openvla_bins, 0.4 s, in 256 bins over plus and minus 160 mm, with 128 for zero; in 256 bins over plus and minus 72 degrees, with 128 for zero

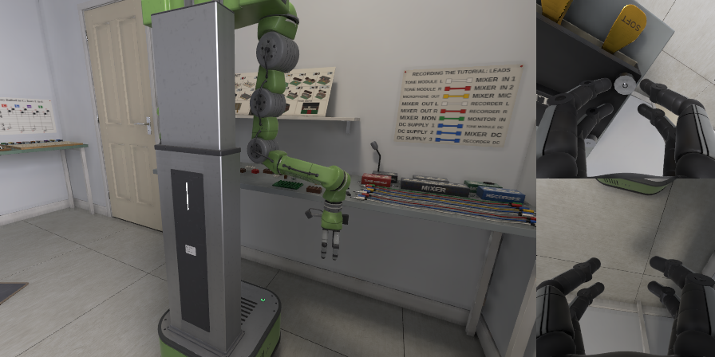R 213 248 867, -2 97 24, 23 -23 94, 60, tips 18 -38 147, 18 38 147, -18 38 147, -18 -38 147. L -622 -158 1566, -3 95 31, -100 -2 -3, 34, tips 19 25 146, 18 -25 147, -18 -25 147, -18 25 147. Base. Camera 1107, 2 -97 -24

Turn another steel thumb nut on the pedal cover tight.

128 128 128 128 128 128 121 128 128 128 128 128 128 128 128 128 128 128 128 121 129 126 129 79 117 37 128 123 128 128 133 128 128 131 128 128 124 128 128 128 128
